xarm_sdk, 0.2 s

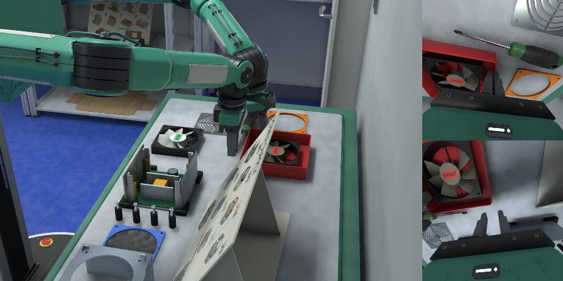R 656 -16 84, 2 1 -100, 1 -100 -1, 26. L 718 150 43, 26 0 -97, -1 100 0, 3. Base. Camera 859 -1146 795, -19 84 -52, 98 22 0
right.set_servo_cartesian([655.8, -16.1, 83.9, -179.7, -0.9, 0.8])
right.set_gripper_position(197)
left.set_servo_cartesian([718.2, 150.2, 42.9, 179.9, 14.9, -179.5])
left.set_gripper_position(20)
base.move(0.0, 0.0, 0.0)

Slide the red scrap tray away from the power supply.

right.set_servo_cartesian([603.2, -13.7, 84.6, -179.7, -0.5, 0.8])
left.set_servo_cartesian([718.6, 150.5, 43.4, 180.0, 14.9, -179.4])
left.set_gripper_position(0)
base.move(0.0, 0.1, 0.0)
